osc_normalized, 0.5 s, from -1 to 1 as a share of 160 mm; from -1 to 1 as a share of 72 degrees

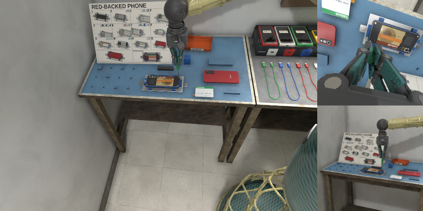R 744 -102 959, 0 -1 -100, 81 58 -1, 6. Base. Camera 271 425 1585, 46 -37 -81, -72 -69 -9

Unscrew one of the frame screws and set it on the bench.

[-0.001, 0.003, 0.013, 0.007, 0.004, 0.761, 1.00, 0.000, 0.000, 0.000]
